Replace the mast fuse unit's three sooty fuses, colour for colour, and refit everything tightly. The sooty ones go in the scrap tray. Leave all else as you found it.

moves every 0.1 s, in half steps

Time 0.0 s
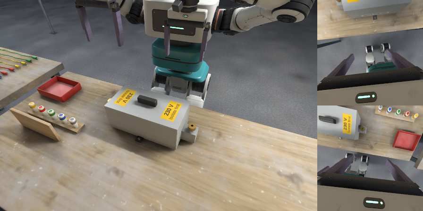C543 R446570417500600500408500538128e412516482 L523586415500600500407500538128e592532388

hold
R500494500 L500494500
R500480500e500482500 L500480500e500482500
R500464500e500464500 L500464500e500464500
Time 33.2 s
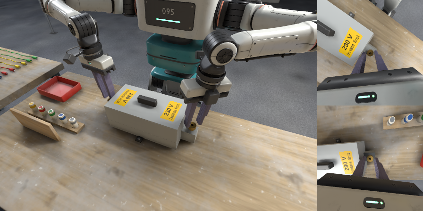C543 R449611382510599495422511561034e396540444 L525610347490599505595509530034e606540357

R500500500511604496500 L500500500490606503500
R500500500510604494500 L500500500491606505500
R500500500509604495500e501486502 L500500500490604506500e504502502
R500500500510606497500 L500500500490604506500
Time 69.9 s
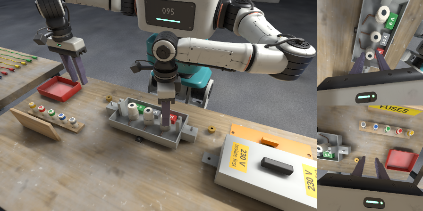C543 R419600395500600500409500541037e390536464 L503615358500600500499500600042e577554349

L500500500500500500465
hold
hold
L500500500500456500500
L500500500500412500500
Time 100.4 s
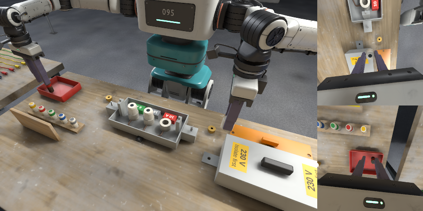C543 R370610409500600500411500545036e387545482 L548599337500600500537500593034e617548363

R532494383500494500500
R531500385
R530502395498496501500
R522500423498496501500
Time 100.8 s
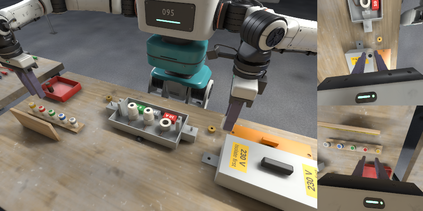C543 R377610384501600500409500542036e390543458 L548599337500600500537500593034e617548363

R513500451
R504500479
hold
hold
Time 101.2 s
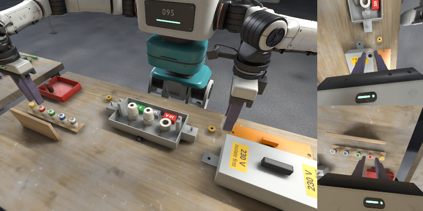C543 R379610378500600500409500541036e392543452 L548599337500600500537500593034e617548363

R500500500
hold
hold
R499520498
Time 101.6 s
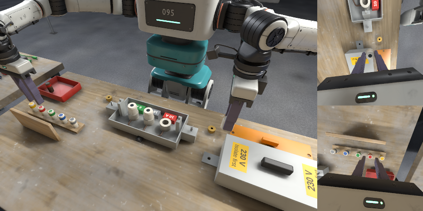C543 R379610378500600500409500541036e392543452 L548599337500600500537500593034e617548363

R499540498
R499548498
R500544500
R500534500
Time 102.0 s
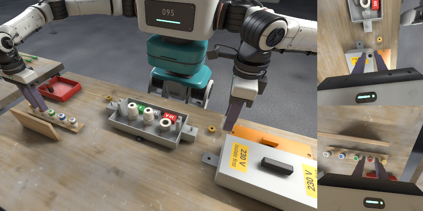C543 R379620377500600500409500541036e392546451 L548599337500600500537500593034e617548363

R500524500
R500514500
hold
hold
R500498500500498500481
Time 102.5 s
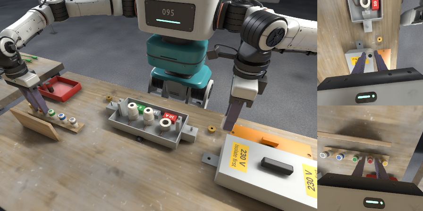C543 R379622377500600500409500541036e392548451 L548599337500600500537500593034e617548363

hold
R500500500
hold
hold
hold
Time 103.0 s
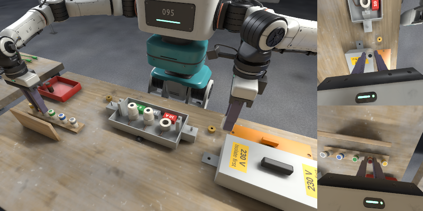C543 R379622377500600500409500541021e392548451 L548599337500600500537500593034e617548363

R500482500500500500494
R500458500
R500426500
R504406500
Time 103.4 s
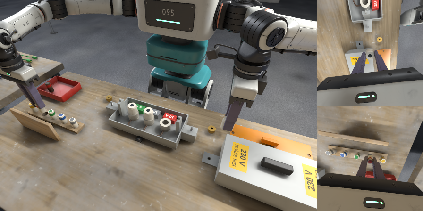C543 R379613377500600500409500541020e392545452 L548599337500600500537500593034e617548363

R528402496e509452495
R557416490
R590450485
R614482481
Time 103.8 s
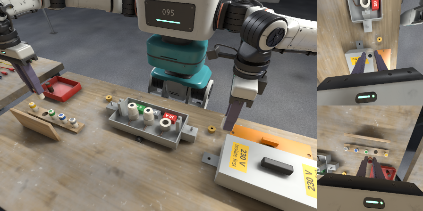C543 R391596375500600499409500541020e394536450 L548599337500600500537500593034e617548363

R622498480502500499500
R624500479
R626502478e524488461
R626502478e530484455
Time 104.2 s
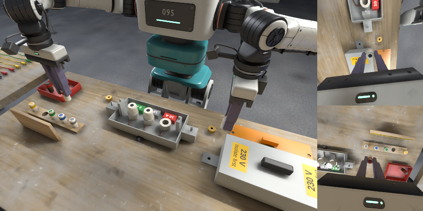C543 R418596371499600500409499541020e398534443 L548599337500600500537500593034e617548363

R624500479
R624498479
R624500479
R624500479
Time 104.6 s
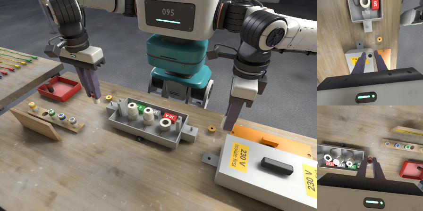C543 R445596367499600500409499541020e408532431 L548599337500600500537500593034e617548363

R624500479
R624500479e571488443
R623500478e577488446
R623500478e583496448
